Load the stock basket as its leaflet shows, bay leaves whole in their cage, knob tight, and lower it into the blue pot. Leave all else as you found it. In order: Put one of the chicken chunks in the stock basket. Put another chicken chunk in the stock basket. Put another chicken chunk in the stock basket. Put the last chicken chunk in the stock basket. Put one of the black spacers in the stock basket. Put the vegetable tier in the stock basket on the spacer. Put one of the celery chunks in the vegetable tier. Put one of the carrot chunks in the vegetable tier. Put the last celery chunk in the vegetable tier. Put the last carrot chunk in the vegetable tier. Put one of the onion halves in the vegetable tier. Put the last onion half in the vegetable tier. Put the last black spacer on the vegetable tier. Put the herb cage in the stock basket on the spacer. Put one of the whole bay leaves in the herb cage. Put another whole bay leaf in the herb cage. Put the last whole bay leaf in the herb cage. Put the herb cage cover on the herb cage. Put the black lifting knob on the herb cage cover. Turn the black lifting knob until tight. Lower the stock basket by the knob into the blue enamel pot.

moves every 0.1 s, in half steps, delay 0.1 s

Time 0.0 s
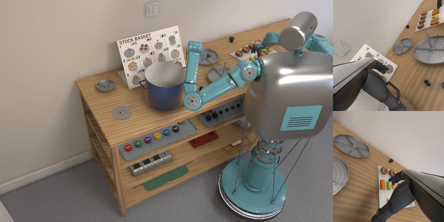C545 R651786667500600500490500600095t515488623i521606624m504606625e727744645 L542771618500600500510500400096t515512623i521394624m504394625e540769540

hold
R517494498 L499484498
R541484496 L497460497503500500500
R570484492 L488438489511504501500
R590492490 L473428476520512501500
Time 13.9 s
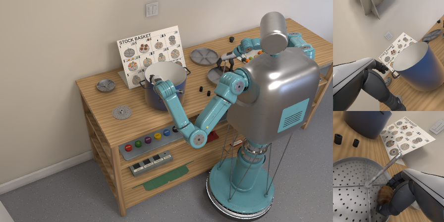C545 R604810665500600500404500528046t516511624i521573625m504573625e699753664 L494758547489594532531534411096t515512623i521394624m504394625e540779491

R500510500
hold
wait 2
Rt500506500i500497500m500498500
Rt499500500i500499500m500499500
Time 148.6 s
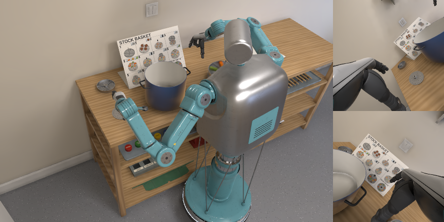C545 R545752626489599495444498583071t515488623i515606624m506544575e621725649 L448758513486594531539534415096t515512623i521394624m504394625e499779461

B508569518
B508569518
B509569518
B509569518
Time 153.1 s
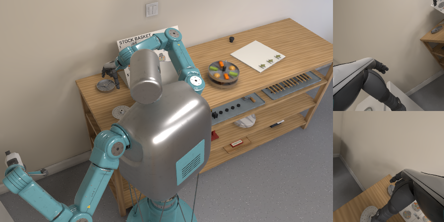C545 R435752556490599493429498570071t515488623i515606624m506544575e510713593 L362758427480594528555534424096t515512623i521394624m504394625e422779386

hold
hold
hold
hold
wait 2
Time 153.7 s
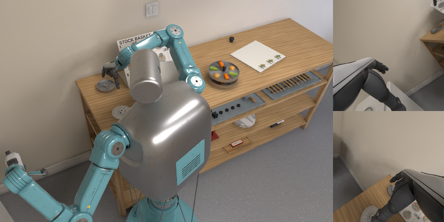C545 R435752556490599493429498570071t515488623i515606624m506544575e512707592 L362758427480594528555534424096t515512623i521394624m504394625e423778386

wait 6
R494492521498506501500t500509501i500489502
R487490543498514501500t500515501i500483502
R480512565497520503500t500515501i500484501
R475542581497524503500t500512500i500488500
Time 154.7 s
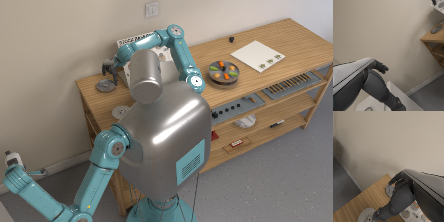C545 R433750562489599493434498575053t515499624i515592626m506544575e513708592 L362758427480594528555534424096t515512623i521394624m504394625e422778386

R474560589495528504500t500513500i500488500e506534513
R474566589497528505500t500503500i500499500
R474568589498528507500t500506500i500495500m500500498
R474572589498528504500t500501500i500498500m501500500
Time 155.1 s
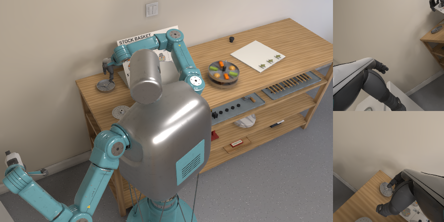C545 R427763581485599492450499586037t515510624i515582626m506544575e514715595 L362758427480594528555534424096t515512623i521394624m504394625e422779386

R473572590498530504500t500504500i500495500
R472572589498528507500t500504500m500500501
R473570588498528507500t500504500e478536496
R474570589500528506500i500496500m500500499
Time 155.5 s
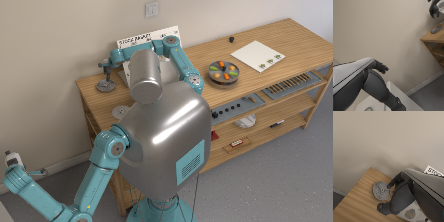C545 R421779600480598493469500595030t515515624i515578626m506544575e511725596 L362758427480594528555534424096t515512623i521394624m504394625e422778386

R473570588500528506500t500501500i500499500m500500499
R473574582500528506500m499500500
R477576571501524507500m500500501
R482576556502518506500i500501500
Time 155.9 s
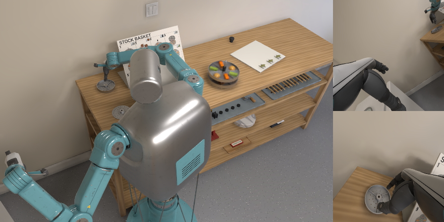C545 R416794619476597497489501599028t515516624i515576626m506543574e504734593 L362758427480594528555534424096t515512623i521394624m504394625e423778386

R490568531
R495556510e485524489
R499532498
hold
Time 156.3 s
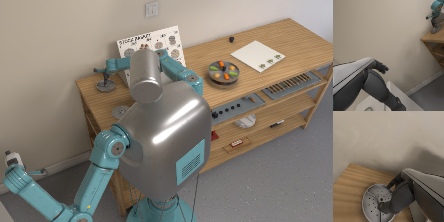C545 R414808625475597499495500600028t515516624i515577626m506544575e498742589 L362758427480594528555534424096t515512623i521394624m504394625e423778386

R499500498
hold
R500502500t500503500i500497500
R500512500498502501500t500505500i500495500
R501524502t500505500i500495500
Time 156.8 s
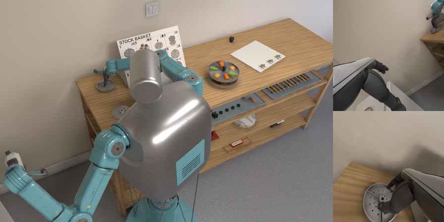C545 R414808624474597499495500600026t515518624i515575626m506544575e498742589 L362758427480594528555534424096t515512623i521394624m504394625e422778386

R501528502t500505500i500494500
R500526500t500504500i500494500
R502522499t500504500i500494500
R500516500t500504500i500494500
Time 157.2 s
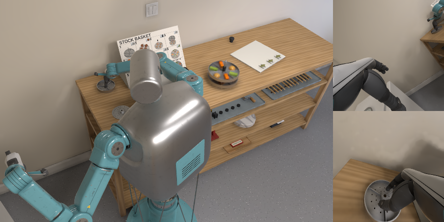C545 R414814624474597499496500600017t515523625i515568626m506544575e497746588 L362758427480594528555534424096t515512623i521394624m504394625e422778386

Rt500505500i500494500
R500502500t500505500i500494500
Rt499505500
Rt499501499i500497499
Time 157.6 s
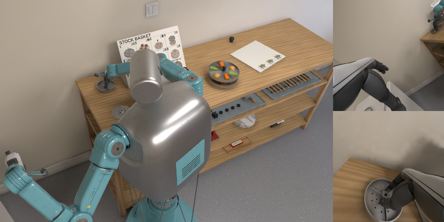C545 R414815625474597499496500600009t516528625i515562626m506544575e497747588 L362758427480594528555534424096t515512623i521394624m504394625e422778386

Rt501512497i502487496m500500498
Rt502522492i504477490m500500497
Rt503530488i505471486m500500497
Rt503526490i505475489m500500497
Rt501508497i501495498m500500497
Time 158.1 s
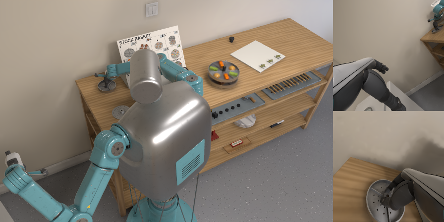C545 R414815625474597499496500600000t516540621i518548621m506544572e497747588 L362758427480594528555534424096t515512623i521394624m504394625e422778386

Rt502508498i501494498m500500497
Rt500496503i498507504m500500504
Rt500499503
R500496500t500501502i499503503
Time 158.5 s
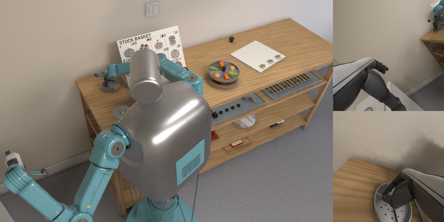C545 R414815625474597499496500600000t515539622i517550623m506544570e497747588 L362758427480594528555534424096t515512623i521394624m504394625e422778386

R500474500t500504501i500498501
R500458500t500505500i500496500
R500470500t501510497i502490496m500500499
R500492500t502521492i504479491m500500497
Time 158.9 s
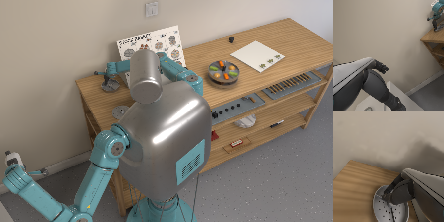C545 R414810625474596499496500600000t515540625i516553626m506544574e498744589 L362758427480594528555534424096t515512623i521394624m504394625e422778386

Rt503522491i504478490
R503498500t502516493i503484493m500500498
R518484500500498500500t502504497i501495498
R533478501500494500500t501485500i499515501m500500502
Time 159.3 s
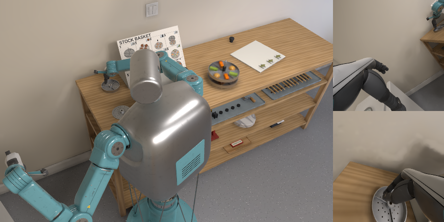C545 R414809624474597499496500600000t514543624i517551625m506544571e498744589 L362758427480594528555534424096t515512623i521394624m504394625e422778386

R534490502500494500500t501477501i499527501m500500503
R525508502499496498500t500476501i499524501
R514510501i499515500
R504504502500498500500i499505499
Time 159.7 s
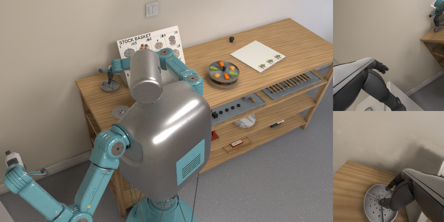C545 R421807625474597498492500600021t515522625i516573627m506544574e506742593 L362758427480594528555534424096t515512623i521394624m504394625e422778386

R500502500
hold
R500504500t500507500i500496500
R500512500500498500500i500495500
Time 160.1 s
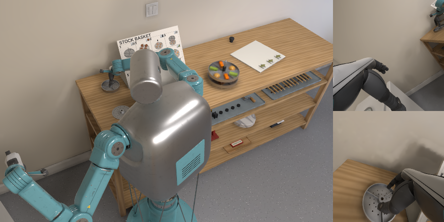C545 R421808625474597498491500600030t515516624i515578626m506544574e507742594 L362758427480594528555534424096t515512623i521394624m504394625e422778386

R502524499500496500500t500506500i500494500
R502528499500496500500t500505500i500494500
R500528500t500504500i500494500
R500522500t500504500i500494500
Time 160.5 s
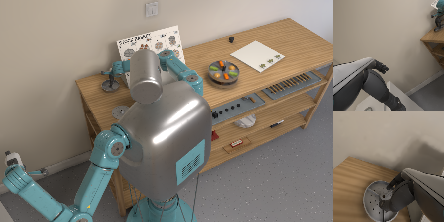C545 R421812625474597497489500599019t515523625i515572626m506544574e507745593 L362758427480594528555534424096t515512623i521394624m504394625e422778386

R500514500t500505500i500494500
R500506500t500505500i500494500
Rt500505500i500494500
Rt500505500i500498500
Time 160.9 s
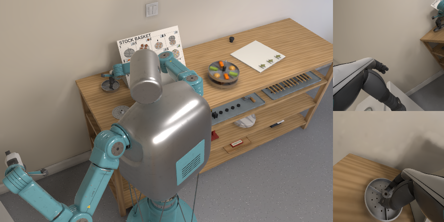C545 R421815625474597497489500599010t515529625i515565626m507544574e506747593 L362758427480594528555534424096t515512623i521394624m504394625e422778386

Rt500506498i501492497
Rt502517494i504481493m500500497
Rt503527489i505471488
Rt503529488i505471487m500500497
